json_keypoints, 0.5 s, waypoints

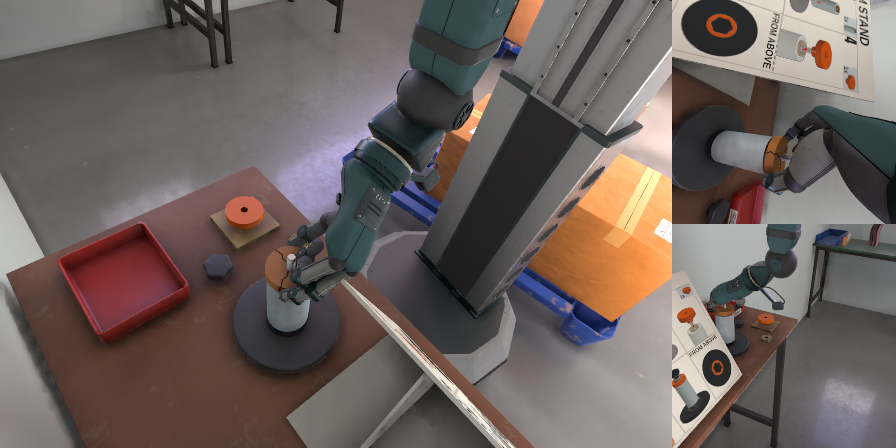R 602 106 935, 54 -38 -75, 59 81 2, 35, tips 15 12 124, 15 80 126, 6 43 74. Camera 749 328 1329, -43 -49 -76, -83 55 12
{"arm": {"points": [537.3, 151.6, 1025.1, 585.6, 84.0, 934.2, 618.1, 128.1, 935.2], "thumb": [14.8, 11.9, 124.3], "index": [15.2, 80.0, 125.5], "middle": [6.2, 43.3, 73.8]}}

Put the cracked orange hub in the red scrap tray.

{"arm": {"points": [537.3, 151.7, 1031.1, 590.6, 91.1, 940.4, 613.0, 121.5, 941.1], "thumb": [16.0, 33.1, 121.7], "index": [17.4, 57.9, 121.3], "middle": [6.2, 43.4, 68.7]}}
